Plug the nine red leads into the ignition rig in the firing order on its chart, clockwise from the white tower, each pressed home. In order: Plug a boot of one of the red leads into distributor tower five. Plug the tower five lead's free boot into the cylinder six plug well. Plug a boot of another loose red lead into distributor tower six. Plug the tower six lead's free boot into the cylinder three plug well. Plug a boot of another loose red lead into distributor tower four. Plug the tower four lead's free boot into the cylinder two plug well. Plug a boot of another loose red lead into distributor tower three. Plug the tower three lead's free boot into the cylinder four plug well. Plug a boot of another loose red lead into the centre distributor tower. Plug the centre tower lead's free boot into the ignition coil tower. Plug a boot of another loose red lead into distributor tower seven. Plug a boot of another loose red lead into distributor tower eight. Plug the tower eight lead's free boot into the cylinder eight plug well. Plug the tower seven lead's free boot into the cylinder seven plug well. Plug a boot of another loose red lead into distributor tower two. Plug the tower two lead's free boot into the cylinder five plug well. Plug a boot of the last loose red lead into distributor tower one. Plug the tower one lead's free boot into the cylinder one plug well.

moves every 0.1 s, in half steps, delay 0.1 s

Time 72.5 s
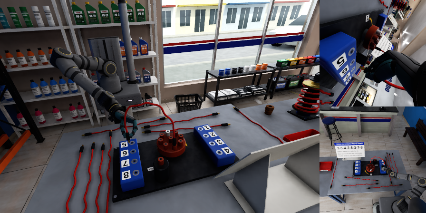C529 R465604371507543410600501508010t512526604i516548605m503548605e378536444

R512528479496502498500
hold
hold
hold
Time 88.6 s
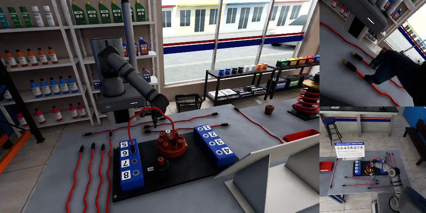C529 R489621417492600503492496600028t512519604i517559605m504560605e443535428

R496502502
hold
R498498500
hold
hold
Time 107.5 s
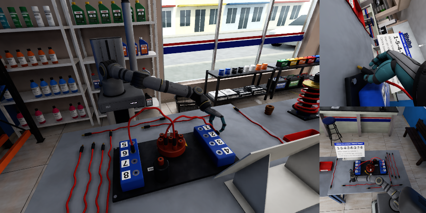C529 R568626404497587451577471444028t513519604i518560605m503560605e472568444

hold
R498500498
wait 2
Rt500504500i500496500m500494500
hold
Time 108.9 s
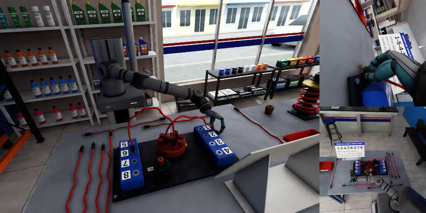C529 R568628403497587450578471445014t512525605i518551605m503551605e473569444

Rt502519494i499491497m500493498
Rt502522491i500487495m501492496
Rt502520492
Ri499487495m501492497
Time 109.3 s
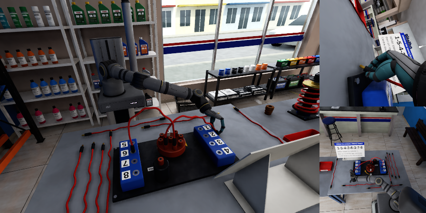C529 R568628403497587450578471445010t513528604i518551605m504550605e473569444

Rm500492497
hold
hold
R498474500498498502500
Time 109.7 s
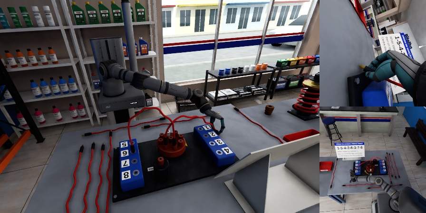C529 R568628403497587450578471445010t513528604i517551605m504550605e473569444

R498446498493496505500e491478487
R498418498487490511500
R496408496480484516500
R497412494476480521500
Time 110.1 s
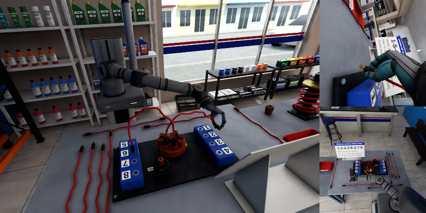C529 R568618403496584445582471450009t513528604i517551605m504550605e471566442

R493424489473480523500
R492442485473480523500
R488456479473480523500
R483470472473480523500
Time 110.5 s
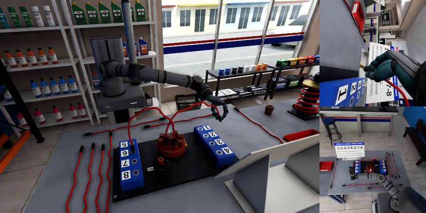C529 R567604400492572431591477466009t513528604i517551605m504550605e469557440

R479482468473480523500
R476492459473480523500
R473500455473478523500e475496475
R466504446473478523500t500519493i500486495e467492472
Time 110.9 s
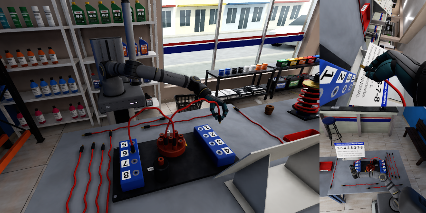C529 R564601394492558419597487481009t513528604i517551605m504550605e466553437

R458510439476480521500e463490472
R451518432480484518500e459492471
R449526430485488512500
R458532439491492507500
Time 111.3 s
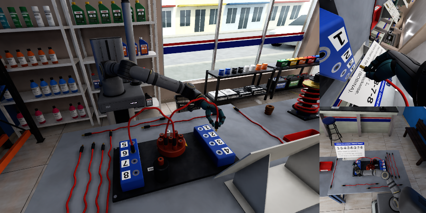C529 R556603382496544410600498495010t512528604i517550605m504549605e460551432

R475534455496496504500
R488524477
R495510489
hold
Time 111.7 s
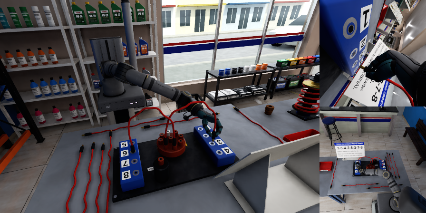C529 R552608374498541409600500498010t512528604i517550605m504550605e456554429

hold
R498498500
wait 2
R496506500508500499500
R496512500514500498500
R496516500514500498500
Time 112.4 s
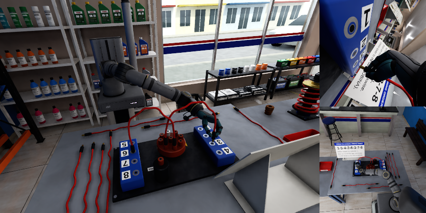C529 R552609374498542409600500497010t512528604i517550605m504550605e456554429

R496516500
R498512500
hold
R498500500
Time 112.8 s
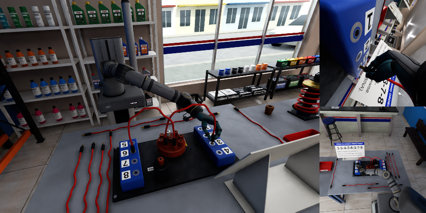C529 R552612374498548412600499497010t512528604i517550605m504550605e456555429

hold
hold
hold
hold
R498502500t503523491i499486494m500491496
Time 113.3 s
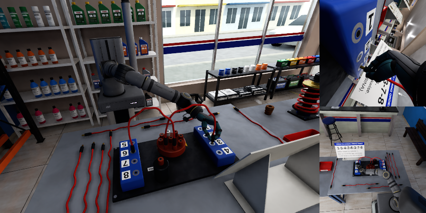C529 R552612374498548412600499497010t512528604i518550605m504550605e456555429

R498506498500500496500t503525489i499484493m500490495
R496508498501500490500t503526489
R494510497500500482500
R494514499501500476500i501483493e479528486
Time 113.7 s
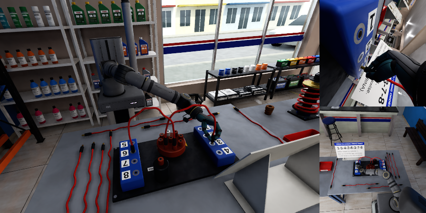C529 R552613374499548412600497497009t511528604i516550605m502549605e456556428

R492516497501498474500e476534483
R494518495500498480500
R492518495499500488500t506526489i496487494
R492520497
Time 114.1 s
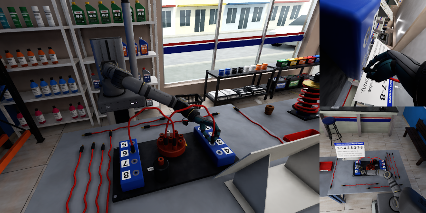C529 R551615374507547412598482498008t509528604i522548605m502550605e452560426

R492522497
R494520499t510524489i498485493m502487494
R498516500
R500516500501500506500t508524489i499483493m502487494
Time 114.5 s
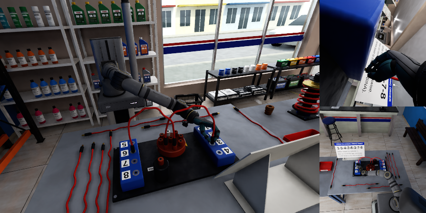C529 R551616375508546412598479498008t507530603i518551605m502552606e452562426

R502514498503500510500
R502514498502500514500
R500510496502500516500
hold
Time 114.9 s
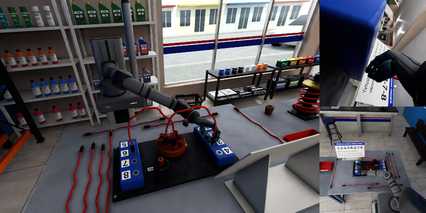C529 R552616375506547412599484498008t507531603i519550605m503553606e453561427

hold
hold
R500502498501500512500
R500498498502500522500t506519492i498488495m500490496
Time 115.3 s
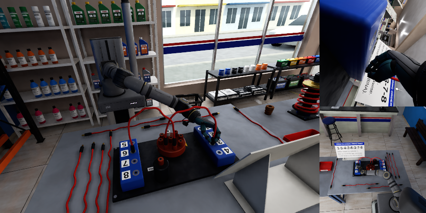C529 R552616374504547412599489498008t508530603i519550605m503552606e454560427

R500498498502500520500t502507498i499496499m500497499
R500498498t499500500i500501500m500501500
Rt499500500m501502500
Rt499500499i501502500m500503500
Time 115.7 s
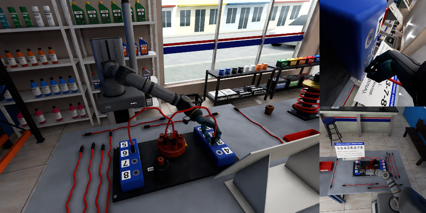C529 R552616374499548412600499498011t509528604i519551605m503552606e457557429

Rt499499499i500502500m500503500
Rt500495500i500506500m500506500
Rt502491500i499508500m500506499
Rt504493500i499505500m500504499
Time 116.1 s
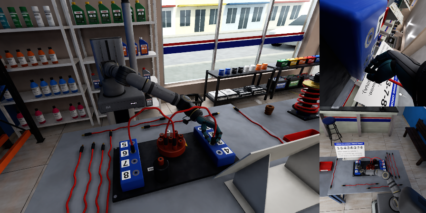C529 R552616374498548412600499498017t508526603i519554605m503556606e457557429

Rt504496500
R498496502t503499501
R498484518
R498468538e490478495
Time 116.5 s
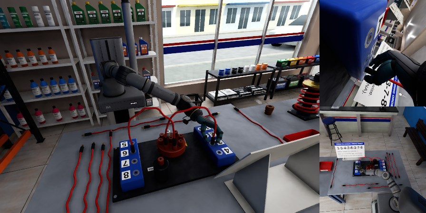C529 R552616374498548412600499498028t512519604i518560605m503560605e457557429

R500450556
R499442560
R500442556
R499450544
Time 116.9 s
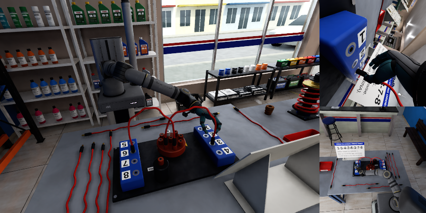C529 R552608383499548412600499498028t513519605i518560605m503560605e455551429

R499468528
R499484512
R498496502
hold
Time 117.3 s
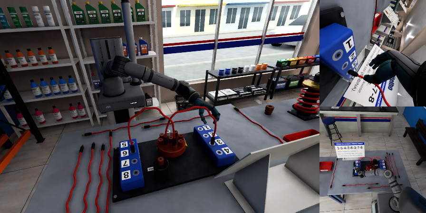C529 R552602389499548412600499498028t513519605i518560605m503560605e454546430

hold
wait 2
R494484521
R489466543e492474503
R485446563e487460507
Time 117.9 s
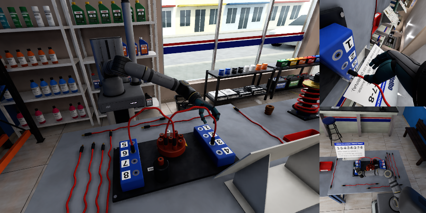C529 R552601390499548412600499498028t513519605i518560605m503560605e454545430

R484432571e487454511
R484420571e484446514
R483410565e484444518
R484404555e481444522
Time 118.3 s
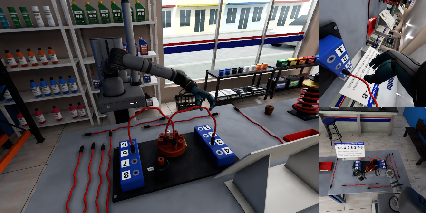C529 R550590403499548412600499498028t513519605i518560605m503560605e451537431

R485402549e481446524
R486404541e481452522
R488410533e484458520
R489426525e486468519
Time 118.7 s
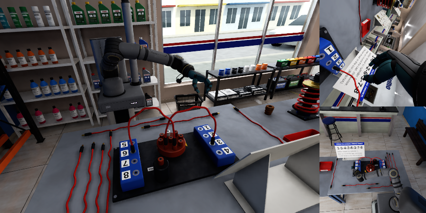C529 R547572412499548412600499498028t513519605i518560605m503560605e447526435

R490442515e488476515
R493464509
hold
hold
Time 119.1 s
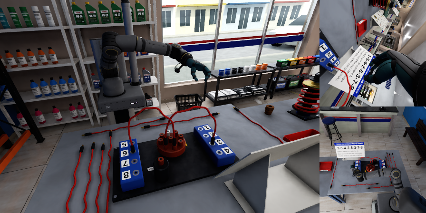C529 R546561416499548412600499498028t513519605i518560605m503560605e445521438

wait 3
R498498498
R498498496
hold
hold
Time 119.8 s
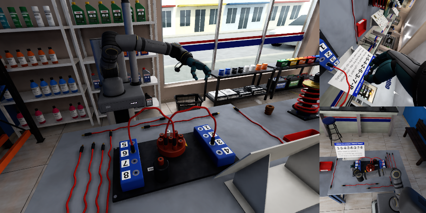C529 R546560416498548412600499498028t513519605i518560605m503560605e445521438

hold
B500501500
B497508500
B493521499
B489535499
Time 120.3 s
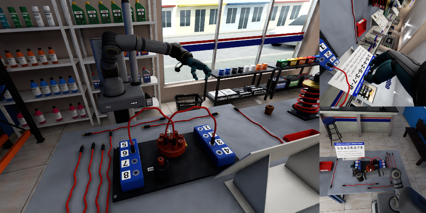C529 R546560416499548413600499498028t513519605i518560605m503560605e446521439

B485546499
B483553498
B482555498
B483552499
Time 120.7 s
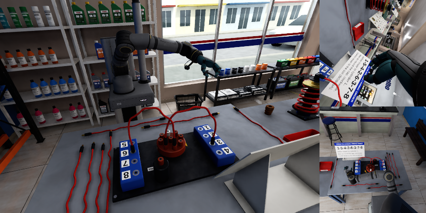C529 R563560426498548412600499497028t513519605i518560605m503560605e462521449

B486544499
B490532499
B494518499
hold
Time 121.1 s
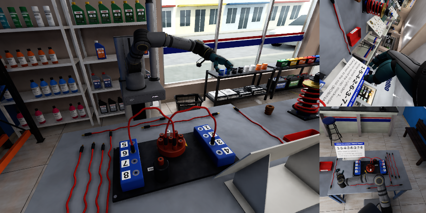C529 R580560436498548412600499497028t513519605i518560605m503560605e478521459

R494498497500500500500
hold
hold
hold
